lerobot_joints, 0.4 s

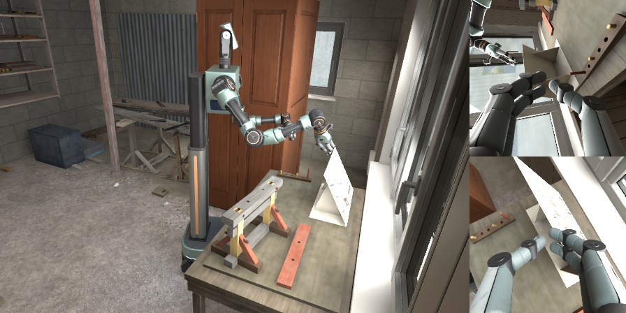R joints 36 28 82 49 -96 48, 643 -333 316, 39 37 -84, 71 -71 2, 4, tips 0 -11 145, 12 9 146, -12 10 147. L joints 9 9 89 82 -83 -82, 507 68 239, 16 -95 -26, -1 26 -97, 3, tips 0 10 146, 12 -10 147, -12 -10 146. Torso joints 825. Base. Camera 270 -1851 915, -7 91 -40, 100 9 3
{"right_j1.pos": 36.3, "right_j2.pos": 27.6, "right_j3.pos": 82.4, "right_j4.pos": 48.8, "right_j5.pos": -95.6, "right_j6.pos": 47.8, "right_grip.pos": 3, "right_thumb_x.pos": 0.0, "right_thumb_y.pos": -11.2, "right_thumb_z.pos": 145.1, "right_index_x.pos": 11.5, "right_index_y.pos": 9.3, "right_index_z.pos": 146.2, "right_middle_x.pos": -11.5, "right_middle_y.pos": 10.0, "right_middle_z.pos": 146.7, "left_j1.pos": 9.1, "left_j2.pos": 8.6, "left_j3.pos": 88.7, "left_j4.pos": 82.5, "left_j5.pos": -82.9, "left_j6.pos": -82.3, "left_grip.pos": 3, "left_thumb_x.pos": 0.0, "left_thumb_y.pos": 10.5, "left_thumb_z.pos": 145.5, "left_index_x.pos": 11.5, "left_index_y.pos": -10.0, "left_index_z.pos": 146.5, "left_middle_x.pos": -11.5, "left_middle_y.pos": -9.9, "left_middle_z.pos": 146.4, "t1.pos": 825.3, "forward.pos": 0.0, "left.pos": 0.0, "turn_left.pos": 0.0}

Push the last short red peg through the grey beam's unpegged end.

{"right_j1.pos": 26.7, "right_j2.pos": 28.4, "right_j3.pos": 88.1, "right_j4.pos": 54.7, "right_j5.pos": -85.2, "right_j6.pos": 48.6, "right_grip.pos": 3, "right_thumb_x.pos": 0.0, "right_thumb_y.pos": -11.4, "right_thumb_z.pos": 145.1, "right_index_x.pos": 11.5, "right_index_y.pos": 9.7, "right_index_z.pos": 146.6, "right_middle_x.pos": -11.5, "right_middle_y.pos": 9.7, "right_middle_z.pos": 146.6, "left_j1.pos": 9.1, "left_j2.pos": 8.5, "left_j3.pos": 88.8, "left_j4.pos": 82.4, "left_j5.pos": -82.9, "left_j6.pos": -82.2, "left_grip.pos": 3, "left_thumb_x.pos": 0.0, "left_thumb_y.pos": 10.8, "left_thumb_z.pos": 145.6, "left_index_x.pos": 11.5, "left_index_y.pos": -9.1, "left_index_z.pos": 146.1, "left_middle_x.pos": -11.5, "left_middle_y.pos": -9.5, "left_middle_z.pos": 146.0, "t1.pos": 825.2, "forward.pos": 0.0, "left.pos": -0.1, "turn_left.pos": 0.0}
